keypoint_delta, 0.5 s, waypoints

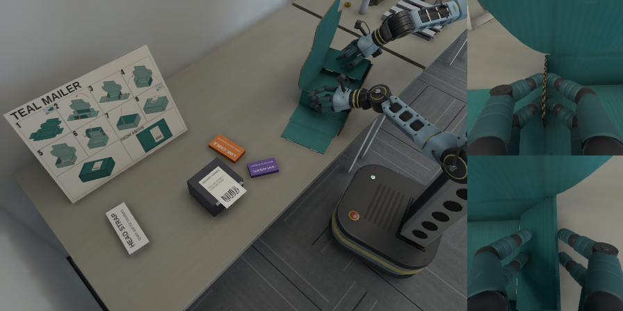R 406 797 1010, -56 79 25, 50 8 86, 32, tips 19 -24 130, 19 24 130, -19 24 130, -19 -32 131. L 266 815 816, -78 44 45, 51 3 86, 0, tips 18 6 131, 19 -7 130, -19 -6 131, -19 6 130. Base. Camera 1619, -1 81 58, 100 1 0

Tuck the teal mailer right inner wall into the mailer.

R501517497506490544482482500t500512498i500485497m500484497r500519497 L499502500500500499500500499t500481490i501534474m501533476r501466473 B500500500
